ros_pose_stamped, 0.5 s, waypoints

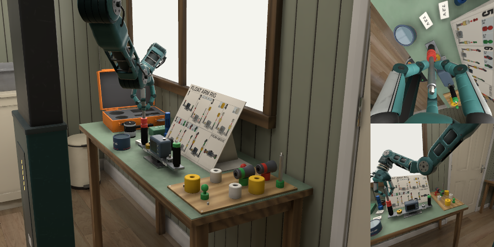R 388 412 192, 1 -1 -100, 57 -82 2, 13, tips 0 -17 151, 12 7 152, -12 7 151. Base. Camera -345 -1297 635, 46 85 -27, 88 -48 0
pose: {position: {x: 0.3877, y: 0.4125, z: 0.1916}, orientation: {x: 0.955, y: 0.297, z: 0.004, w: 0.007}}
gripper: {position: 0.0132}
thumb: {thumb_x: 0.0000, thumb_y: -0.0167, thumb_z: 0.1514}
index: {index_x: 0.0122, index_y: 0.0070, index_z: 0.1517}
middle: {middle_x: -0.0121, middle_y: 0.0070, middle_z: 0.1510}
base: {forward: 0.0000, left: 0.0000, turn_left: 0.000}

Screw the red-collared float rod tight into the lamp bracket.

pose: {position: {x: 0.3872, y: 0.4132, z: 0.1921}, orientation: {x: 0.860, y: 0.510, z: 0.003, w: 0.003}}
gripper: {position: 0.0000}
thumb: {thumb_x: 0.0000, thumb_y: -0.0009, thumb_z: 0.1435}
index: {index_x: -0.0082, index_y: -0.0042, index_z: 0.1384}
middle: {middle_x: 0.0065, middle_y: -0.0044, middle_z: 0.1391}
